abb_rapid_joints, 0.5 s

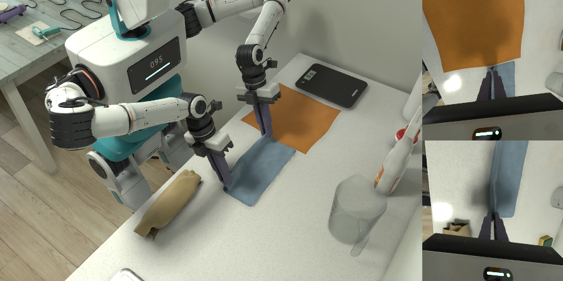R joints 121 26 -117 118 -92 61 0, 452 -68 951, 35 8 -93, 94 0 35, 8. L joints 114 46 -111 126 -99 71 -6, 444 156 951, 36 -6 -93, 93 6 36, 8. Torso joints 339. Base. Camera 864 -595 1837, -44 51 -74, 77 64 -3
T_ROB_R: MoveAbsJ [120.8,26.0,-117.2,118.0,-92.3,61.4,0.0], vmax, fine, tool0;
T_ROB_R: g_MoveTo 8.2;
T_ROB_L: MoveAbsJ [114.3,46.0,-110.9,126.3,-98.8,70.6,-5.6], vmax, fine, tool0;
T_ROB_L: g_MoveTo 7.8;
Set_torso [339.0];
Set_base [0.0,0.0,0.0];

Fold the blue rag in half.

T_ROB_R: MoveAbsJ [120.3,25.3,-118.7,128.0,-102.2,61.5,13.7], vmax, fine, tool0;
T_ROB_R: g_MoveTo 6.5;
T_ROB_L: MoveAbsJ [112.3,47.6,-112.8,137.1,-108.9,71.6,5.7], vmax, fine, tool0;
T_ROB_L: g_MoveTo 5.8;
Set_base [-0.1,0.0,0.0];
